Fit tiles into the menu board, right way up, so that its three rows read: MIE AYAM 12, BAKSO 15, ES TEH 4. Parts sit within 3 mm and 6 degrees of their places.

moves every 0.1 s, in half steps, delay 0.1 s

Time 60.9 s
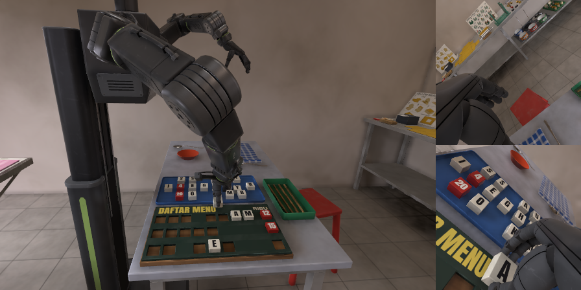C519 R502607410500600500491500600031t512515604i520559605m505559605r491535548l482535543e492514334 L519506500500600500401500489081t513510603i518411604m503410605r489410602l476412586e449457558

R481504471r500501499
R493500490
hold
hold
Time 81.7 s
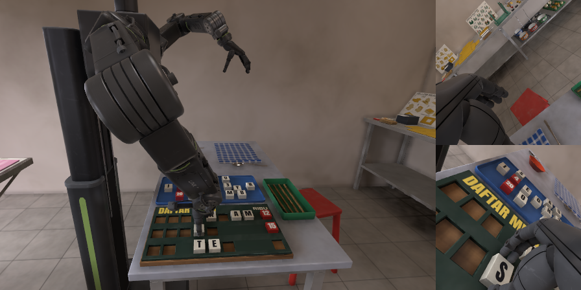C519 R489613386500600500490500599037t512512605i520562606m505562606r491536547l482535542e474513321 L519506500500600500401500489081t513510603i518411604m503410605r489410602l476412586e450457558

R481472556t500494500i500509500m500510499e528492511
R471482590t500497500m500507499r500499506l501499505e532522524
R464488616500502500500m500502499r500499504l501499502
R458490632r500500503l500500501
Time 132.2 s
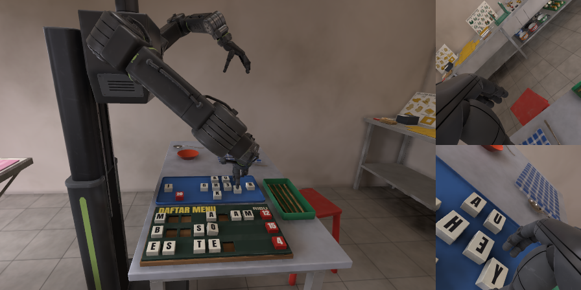C519 R522612453500600500496500600051t513507605i520571605m505571606r492534556l482533550e501535367 L519506500500600500401500489081t513510603i518411604m503410605r489410602l476412586e449457558

hold
hold
hold
hold
hold
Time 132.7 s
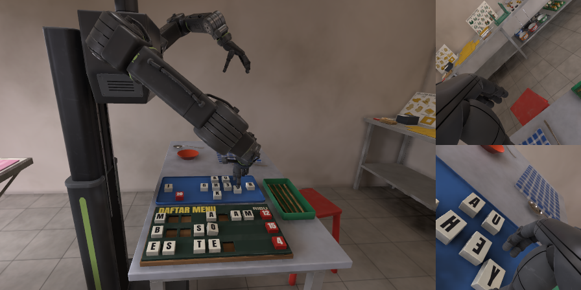C519 R523612453500600501495499600051t513507605i520571605m505571606r492534556l482533550e502535368 L519506500500600500401500489081t513510603i518411604m503410605r489410602l476412586e449457558

hold
R496498497
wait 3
R498514496500496500500t500505500i500495500m500495500
R497528495500492500500
R497534495500492500500i500495500m500494500
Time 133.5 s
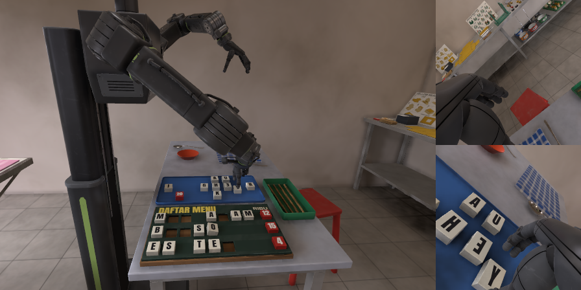C519 R522612453500600500494500600049t513508605i520570606m505570606r492534556l482533550e502535368 L519506500500600500401500489081t513510603i518411604m503410605r489410602l476412586e449457558

R498530496t500504500i500495500m500494500
R498520496t500504500i500495500m500494500
Rt500504500i500494500m500494500
Rt500504500i500494500m500494500
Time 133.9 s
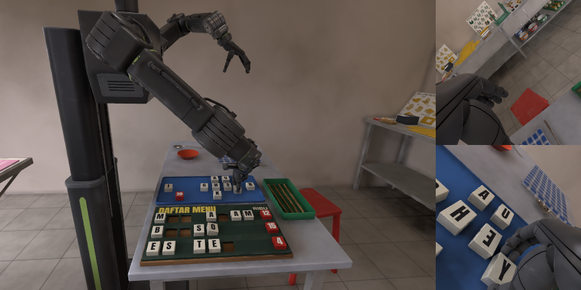C519 R522618452500600500491500600036t513514605i520563606m505562606r492534556l482533550e500537370 L519506500500600500401500489081t513510603i518411604m503410605r489410602l476412586e449457558

R497496499t500501500i500499500m500498499
R497474499t500507499i499498499m500497498r500500499
R497452495t501514498i499495499m500495498r500500497l500500498
R490446471t501517496i499493498m500493497
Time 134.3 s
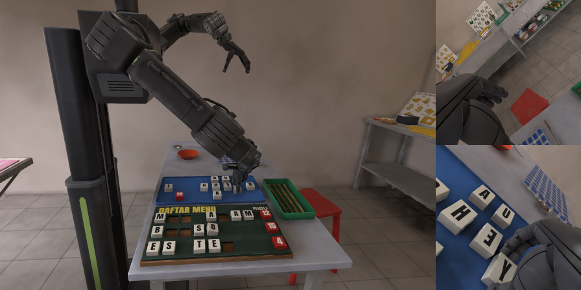C519 R522617452500600500491500600033t513514605i520560606m505560605r492534555l482533550e500537370 L519506500500600500401500489081t513510603i518411604m503410605r489410602l476412586e449457558

R481456443m500493498l500500498
R468468409t501516496i499491498m500491497r500500498l500500498e484468412
R461476385m500491498r500500498e471464396
R456482370r500500498l501500498
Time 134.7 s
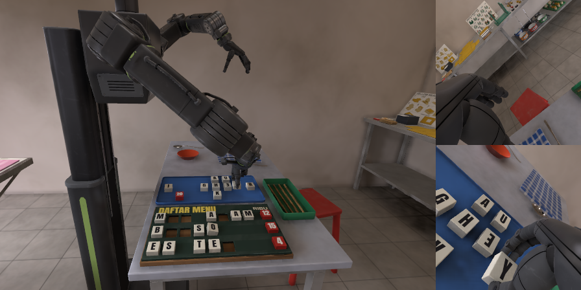C519 R520609445500600500491500600031t513516604i520560605m505560605r492534552l482533547e500532360 L519506500500600500401500489081t513510603i518411604m503410605r489410602l476412586e449457558

R453488365
R452494361r500500498l500500498
R453498365
R458504378
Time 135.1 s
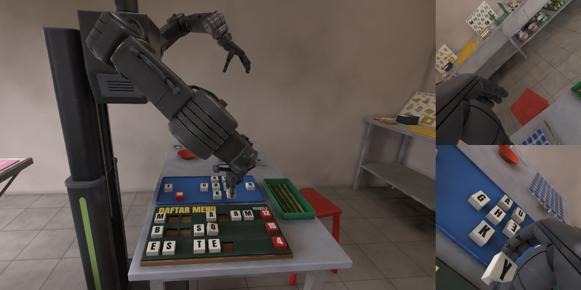C519 R514607423500600501491499600031t513516604i520560605m506559606r492534550l483533545e492526341 L519506500500600500401500489081t513510603i518411604m503410605r489410602l476412586e449457558

R465510397t500516497i500492499r500501498l500501499
R475508432
hold
hold
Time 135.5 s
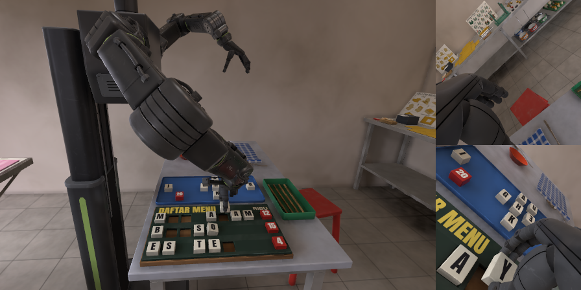C519 R508608405500600501491499600031t513515604i520559606m506559606r492534548l482534544e482522330 L519506500500600500401500489081t513510603i518411604m503410605r489410602l476412586e449457558

R499500498t502517497r499501499l500501499
R500500500498500501500
hold
hold
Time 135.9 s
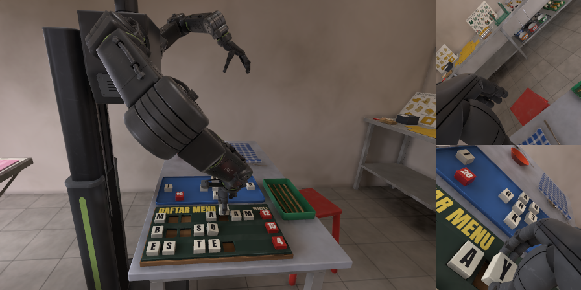C519 R507608404500600500491500600031t513516605i521559606m506559606r491535547l482535543e482521329 L519506500500600500401500489081t513510603i518411604m503410605r489410602l476412586e449457558

hold
R498512501500498500500
R498524501500496500500
R496530502
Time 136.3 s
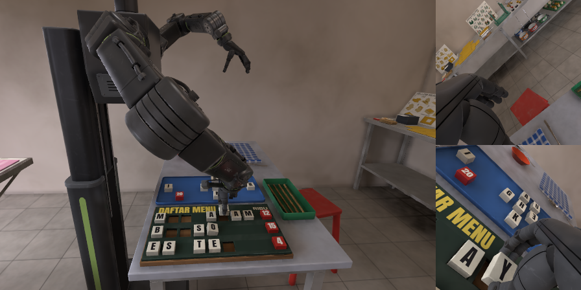C519 R508609404499600500490500600031t513516605i521559606m506559606r491535547l482535543e482522329 L519506500500600500401500489081t513510603i518411604m503410605r489410602l476412586e449457558

R498526501
R498520501e507508510
R498516501
R498510501
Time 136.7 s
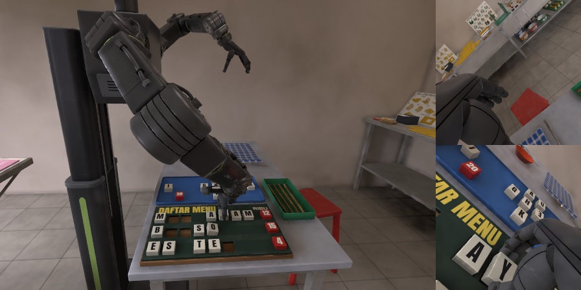C519 R507614404499600500489500599031t513516605i521559606m506559606r491535547l482535543e483524331 L519506500500600500401500489081t513510603i518411604m503410605r489410602l476412586e449457558

hold
hold
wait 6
Rt501508499i499496499m499496499
Rt500501500i500499500m500499500
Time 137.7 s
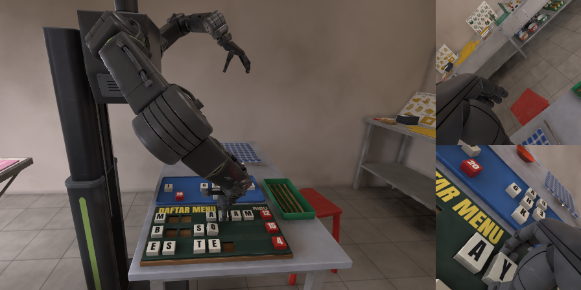C519 R507615404499600500489500599031t513515605i521559606m506559606r491535547l482535543e483525332 L519506500500600500401500489081t513510603i518411604m503410605r489410602l476412586e449457558

Rt500499500i500501500m500501500
R498494501t500499500i500502500m500502500
R498480501t500499500i500503500m500502500
R498466505t500498500i500503500m500503500
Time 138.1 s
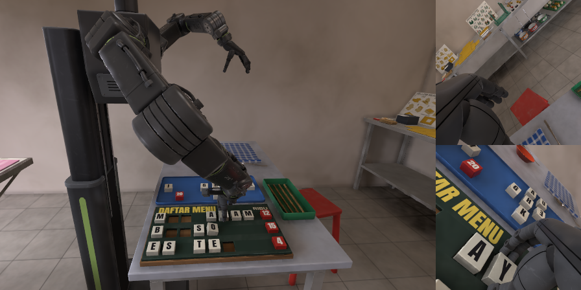C519 R507615404499600500489500599035t513513605i520561606m506561606r491535547l482535543e483525332 L519506500500600500401500489081t513510603i518411604m503410605r489410602l476412586e449457558

R496464524t500493500i500509500m500509500r500500502l500498502
R494472552i500509499m500509499r500499503l500499502
R489480586502498499500t500496499r500499506l501498505
R487486609t500499500l500500503
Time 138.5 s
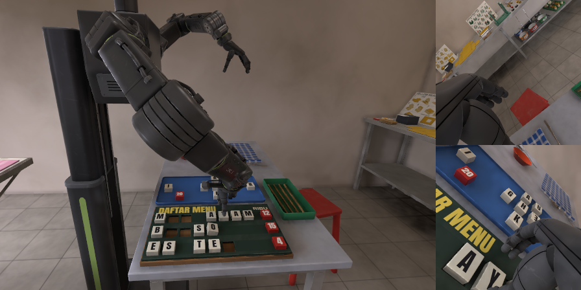C519 R507610408499600500489500599048t513508605i520569606m506569606r491535549l481534544e484523332 L519506500500600500401500489081t513510603i518411604m503410605r489410602l476412586e449457558

R483490624500496500500i499500500l500500502
R483494629r500500502l500500501e549538581
R482496631l500500501
R484500630502498499500r500500502l501500501
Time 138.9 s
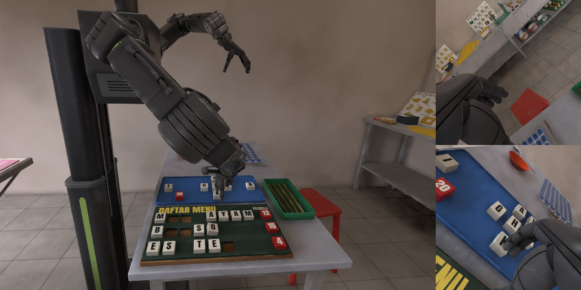C519 R505608427499600500488500599052t513507605i520571605m506571605r491534553l481533548e491528342 L519506500500600500401500489081t513510603i518411604m503410605r489410602l476412586e449457558

R482502631l501500501
R484504630502498499500
R481508630501498497500l500500501
R482510627501498497500
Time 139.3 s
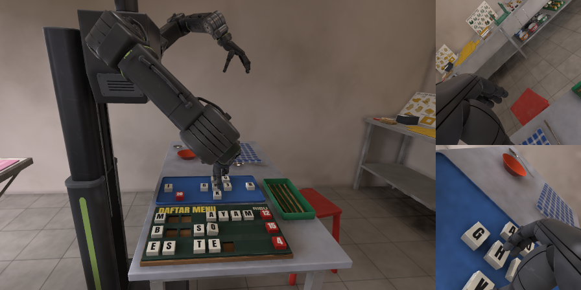C519 R502609448499600500486500599052t513507605i520571605m506571605r491534555l482533549e497536358 L519506500500600500401500489081t513510603i518411604m503410605r489410602l476412586e449457558

R485514614
R487514596502498499500
R491510563
hold
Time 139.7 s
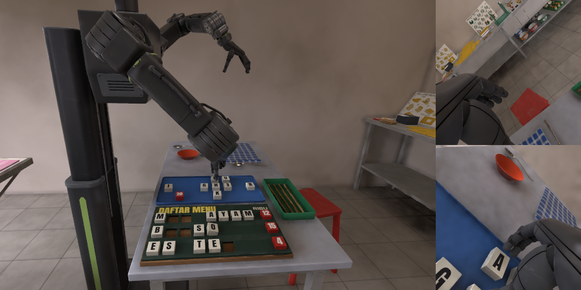C519 R500611468500600500485500599052t513507605i520571605m506571605r491534555l482533550e498542376 L519506500500600500401500489081t513510603i518411604m503410605r489410602l476412586e449457558

hold
hold
hold
hold
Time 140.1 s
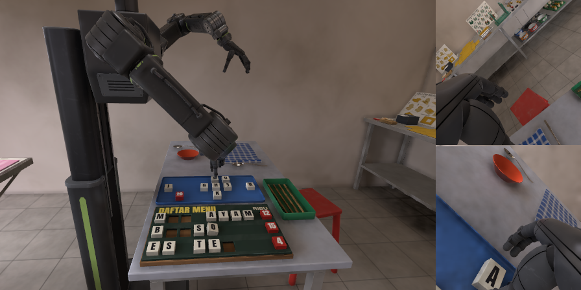C519 R499612472500600500485499599052t513507605i520571605m506571605r491534555l482533550e498543380 L519506500500600500401500489081t513510603i518411604m503410605r489410602l476412586e450457558

R499500498
R499502498t500502499i500497500m500497500
R498514496500498500500t500504499i500495500m500495500
R498528496t500504500i500495500
R500534496t500505500i500495500m500495500
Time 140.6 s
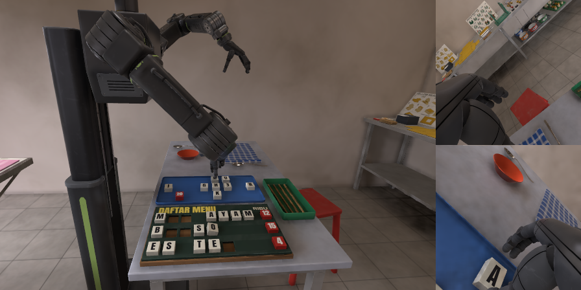C519 R499613472500600501484499599045t513510604i520567605m506568605r491534555l482533550e497543380 L519506500500600500401500489081t513510603i518411604m503410605r489410602l476412586e449457558

R498530496t500505500i500495500m500495500
R499518498t500504500i500495500m500495500
Rt500504500i500496500m500495500
R499502498t500504500i500496500m500495500
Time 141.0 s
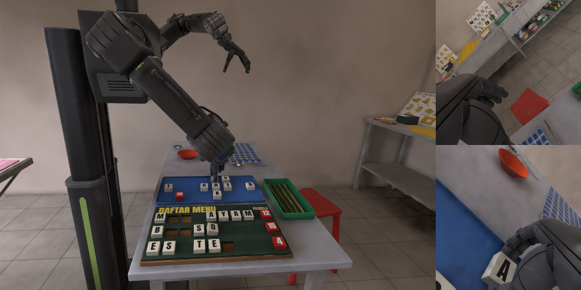C519 R499618472500600500484500599035t513514604i520562605m506562605r491534555l482533550e496545381 L519506500500600500401500489081t513510603i518411604m503410605r489410602l476412586e449457558

R498496496t500501500i501500500m499500500e508492503
R498474496t500507499i500498499m500498499r500500499e513486496
R497452495t500513498i499495499m500495498r500500497l501500498
R489450474t501515497i499493499m500493498
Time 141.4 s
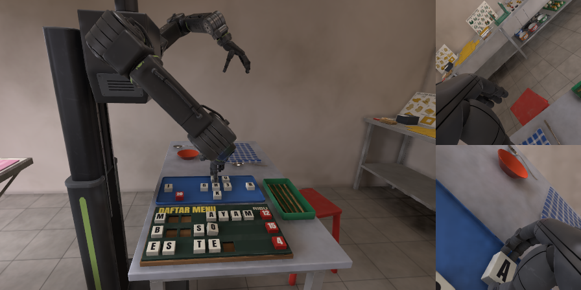C519 R499616472500600500484500599033t513515604i520561605m505561605r491534555l482533549e497544381 L519506500500600500401500489081t513510603i518411604m503410605r489410602l476412586e449457558

R481462447
R469476415t501515497i499492499m499492498r500500498l500500498
R459482391498502501500r500500498
R455486377r500500498l500500498
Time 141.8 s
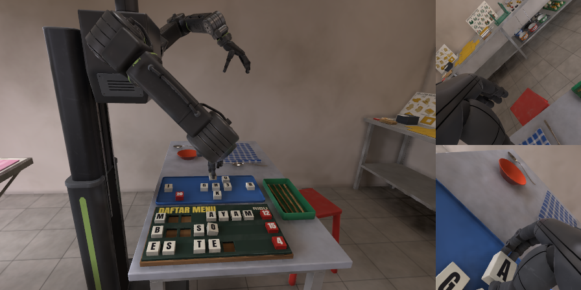C519 R496610463500600501484499599031t513517604i519560605m505560605r491534552l482533547e498541372 L519506500500600500401500489081t513510603i518411604m503410605r489410602l476412586e449457558

R452488372498504501500
R452490372i500492498r500500498l500501498
R452492370500504500500
R452494370
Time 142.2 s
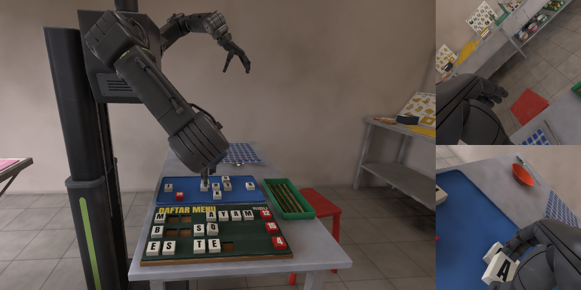C519 R489608442500600500486500599031t513516604i520560605m505560605r492534550l482534545e491538353 L519506500500600500401500489081t513510603i518411604m503410605r489410602l476412586e449457558

R452496372r500501498l500501498
R452496372500502500500
R452498372
R452498372498504501500
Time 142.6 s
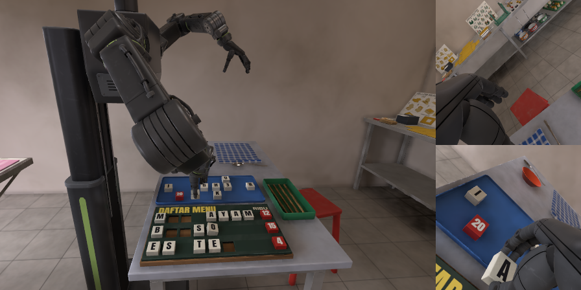C519 R482607420501600501488500599031t513516604i520560605m505560605r492535548l482535543e481530334 L519506500500600500401500489081t513510603i518411604m503410605r489410602l476412586e449457558

R452500372
R452502374499504503500r500501499
R454504375
R459506389
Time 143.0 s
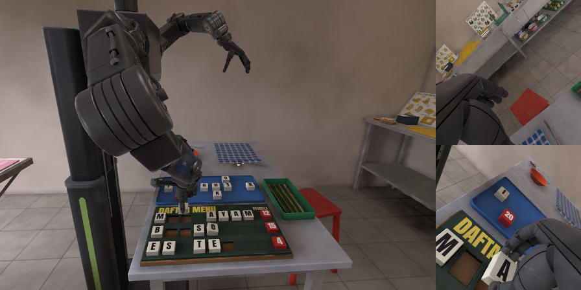C519 R474607399500600500489500599031t513516604i520560605m505560605r492535547l482535542e471518321 L519506500500600500401500489081t513510603i518411604m503410605r489410602l476412586e450457558

R467508405500502500500
R478508437
hold
hold
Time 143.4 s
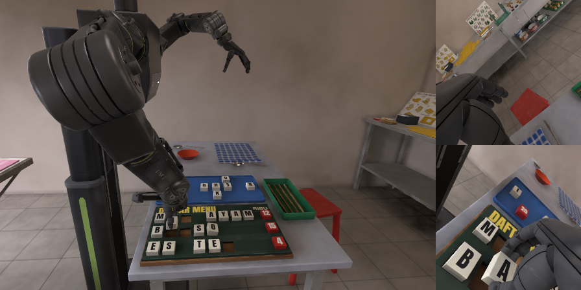C519 R469608385500600501491499600031t513516604i520560605m505560605r492536547l482535542e464508316 L519506499500600500401500489081t513510603i518411604m503410605r489410602l476412586e450457558

hold
hold
hold
R496510502
R496522502
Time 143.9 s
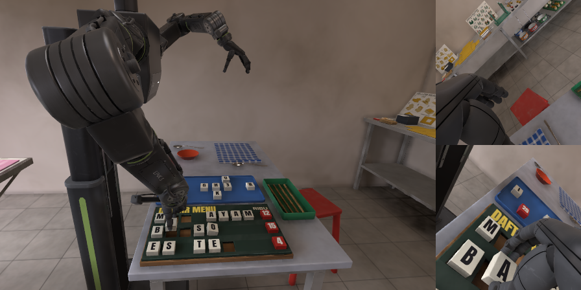C519 R469609384500600500490500600031t513516604i520560605m505560605r492536547l482535542e463508315 L519506500500600500401500489081t513510603i518411604m503410605r489410602l476412586e450457558

R496528502
R498526501
R498522501
R498516501
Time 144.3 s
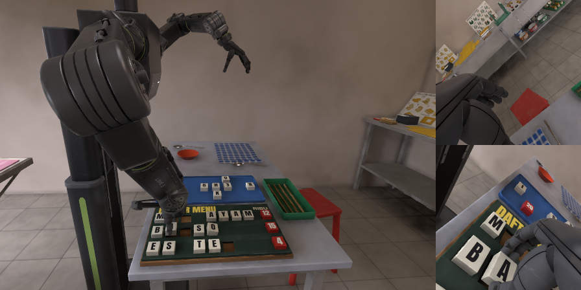C519 R469613384500600500490500600031t513516604i520560605m505560605r492536547l482535542e465510317 L519506500500600500401500489081t513510603i518411604m503410605r489410602l476412586e450457558

R498510501
hold
hold
hold
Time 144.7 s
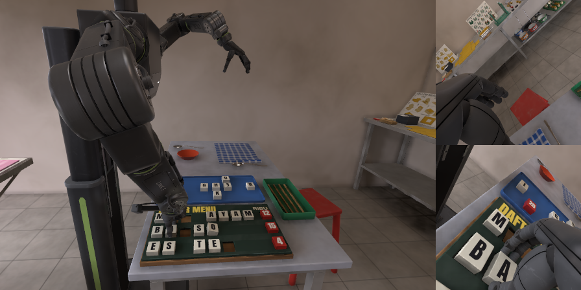C519 R469615384500600500490500600031t513516604i520560605m505560605r492536547l482535542e466512318 L519506500500600500401500489081t513510603i518411604m503410605r489410602l476412586e450457558

Rt501511498i499494499m500494499
R497498499500502500500t500504500i500498500m500498500
Rt500499500i500501500m500501500
R498496501t500499500i500501500
R498482501t500499500i500502500m500502500
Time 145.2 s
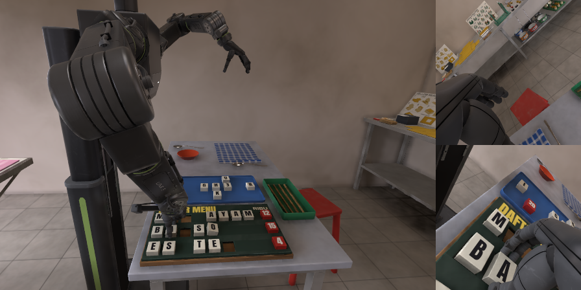C519 R469615384500600500491500600034t513515605i520561606m505561606r492536547l482535542e466512317 L519506500500600500401500489081t513510603i518411604m503410605r489410602l476412586e450457558

R500468504t500498500i500502500m500503500
R509464522t500495500i500506500m500506500r500499501l500500501
R519472548t500493500i500508500m500508500r500498503l501498502
R534482579t500495500i500507500r500499505l500499503
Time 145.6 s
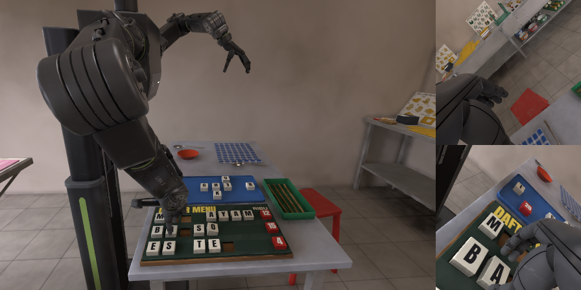C519 R469611385500600500491499600040t512512605i520564606m505565606r492535547l481535543e465510316 L519506500500600500401500489081t513510603i518411604m503410605r489410602l476412586e450457558

R545488600l501498505
R551492613r500500502
R552494619499502498500r500500502l500500503
R552496619l500500502
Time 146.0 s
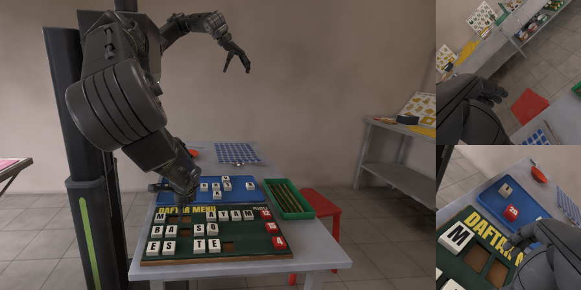C519 R476609399499600500491500600051t512507605i520571606m505571606r492534552l482533548e470517321 L519506500500600500401500489081t513510603i518411604m503410605r489410602l476412586e450457558

R552498619499504498500r500500502
R552500619r500500502
R553502621l500500501
R553504621502502499500r500500501
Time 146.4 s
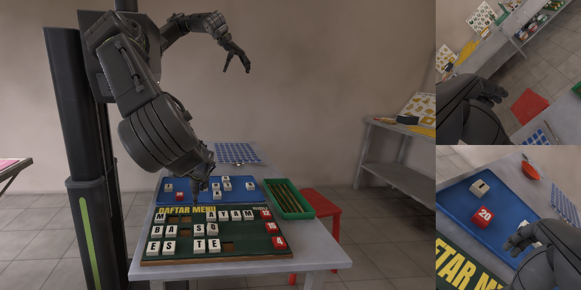C519 R485609419500600499492501600051t512507605i520571606m505571606r492534554l482533549e479529332 L519506500500600500401500489081t513510603i518411604m503410605r489410602l476412586e450457558

R552506619502502499500
R552508619
R550510616502502499500r500500501
R545512605e543526601
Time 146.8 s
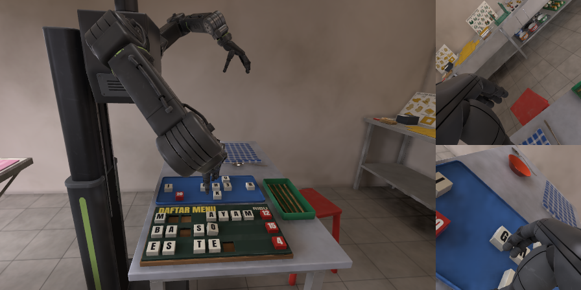C519 R494610439499600500493500600051t512507605i520571606m505571606r492534555l482533550e488538348 L519506500500600500401500489081t513510603i518411604m503410605r489410602l476412586e450457558

R537514589
R524510557499502498500
hold
hold
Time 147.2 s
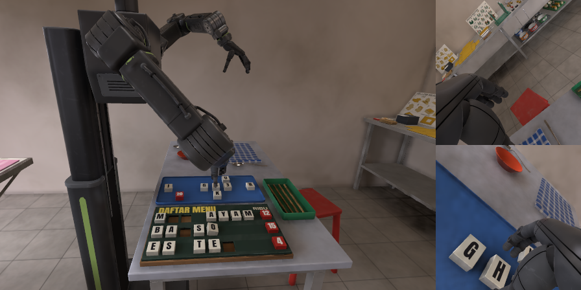C519 R500612455499600500494500600051t512507605i520571606m505571606r492534556l482533550e494542363 L519506500500600500401500489081t513510603i518411604m503410605r489410602l476412586e449457558

hold
R496500497502500499500
hold
hold
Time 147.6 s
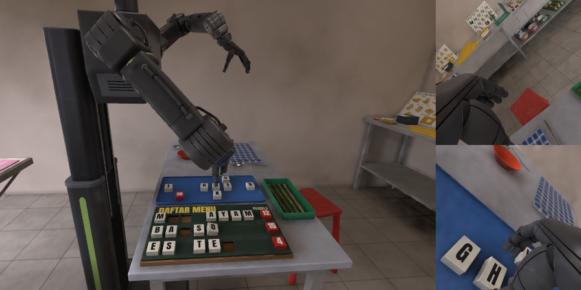C519 R501612456500600499495501600051t512507605i520571606m505571606r492534556l482533550e494542365 L519506500500600500401500489081t513510603i518411604m503410605r489410602l476412586e449457558

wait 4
R498500496
hold
hold
hold
R500510500500496500500t500502500i500498500m500497500
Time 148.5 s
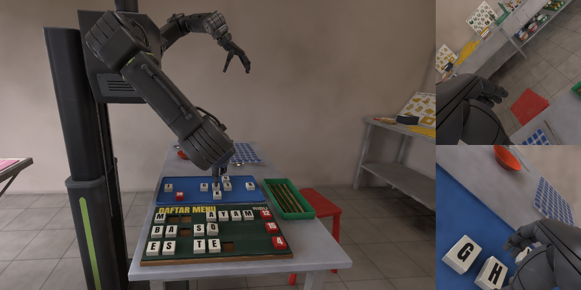C519 R501612456500600500495500600051t512507605i520571606m505571606r492534556l482533550e494542364 L519506500500600500401500489081t513510603i518411604m503410605r489410602l476412586e449457558

R500522500500492500500t500505500i500495500m500495500
R498528501m500495500
R497528499t500504500i500495500m500494500
R496518497500498500500t500504500i500495500m500494500
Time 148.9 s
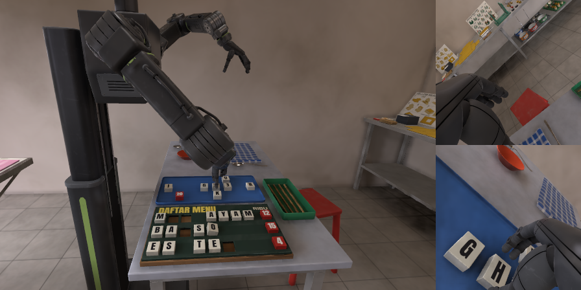C519 R501615456500600500491500600043t512511605i520567606m505566606r492534556l482533550e495542366 L519506500500600500401500489081t513510603i518411604m503410605r489410602l476412586e449457558

Rt500504500i500494500m500494500
R499502498t500504500i500494500m500494500
R499496498t500501500i500494500m500499500
R500474500i500499499m500498499
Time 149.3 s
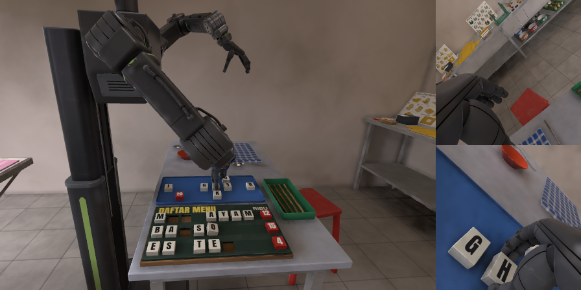C519 R501618456500600500491500600034t513514605i520561606m505560606r492534556l482533550e494543367 L519506500500600500401500489081t513510603i518411604m503410605r489410602l476412586e449457558

R499452494t501508499i500497499m500496498r500500499l500500499
R502448472t501515498i499495499m500494498r500500497l501500498
R503462443t501517497i499493499m500493498
R508474407r500500498l501500498
